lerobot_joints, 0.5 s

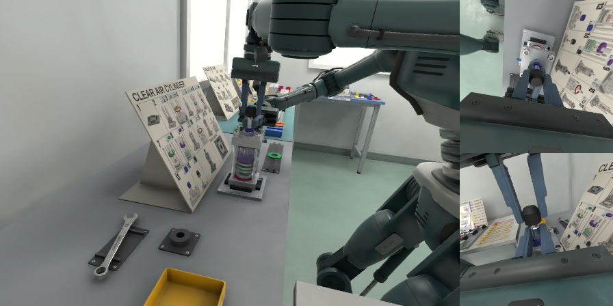R joints 45 52 -71 96 -13 42 -111, 447 -68 966, 12 99 -1, 99 -12 0, 15. L joints 89 3 -84 80 -93 95 165, 447 -64 1003, 1 0 -100, 100 -4 1, 27. Torso joints 415. Base. Camera 376 608 1143, 16 -92 -37, -98 -20 7
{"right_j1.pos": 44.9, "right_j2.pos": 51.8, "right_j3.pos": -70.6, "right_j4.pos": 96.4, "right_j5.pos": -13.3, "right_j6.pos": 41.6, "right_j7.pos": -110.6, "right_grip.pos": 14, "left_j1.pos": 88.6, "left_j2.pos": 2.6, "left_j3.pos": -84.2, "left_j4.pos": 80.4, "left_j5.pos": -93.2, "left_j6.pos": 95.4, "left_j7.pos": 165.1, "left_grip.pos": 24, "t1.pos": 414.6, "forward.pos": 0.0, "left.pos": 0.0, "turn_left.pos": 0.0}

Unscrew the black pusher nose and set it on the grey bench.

{"right_j1.pos": 45.1, "right_j2.pos": 51.8, "right_j3.pos": -70.6, "right_j4.pos": 96.6, "right_j5.pos": -13.3, "right_j6.pos": 41.4, "right_j7.pos": -110.4, "right_grip.pos": 31, "left_j1.pos": 89.1, "left_j2.pos": 2.5, "left_j3.pos": -83.8, "left_j4.pos": 80.2, "left_j5.pos": -92.7, "left_j6.pos": 95.9, "left_j7.pos": 167.1, "left_grip.pos": 0, "t1.pos": 414.8, "forward.pos": 0.0, "left.pos": 0.0, "turn_left.pos": 0.0}
